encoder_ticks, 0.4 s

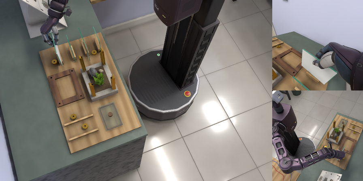R joints 102 47 -106 94 78 -35 65, 608 -107 1012, 7 48 -88, 100 2 9, 0, tips 13 34 104, 17 46 105, 3 43 105, -11 40 103, -24 41 92. Torso joints 633. Base. Camera 690 669 2066, -23 -34 -91, -85 52 2
3212,2578,841,3120,2932,1644,2787,0,13,34,104,17,46,105,3,43,105,-11,40,103,-24,41,92,633,0,0,2048

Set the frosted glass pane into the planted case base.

3313,2499,868,3149,2955,1541,2889,0,14,44,100,17,41,103,3,41,104,-11,38,102,-24,41,92,632,0,0,2048
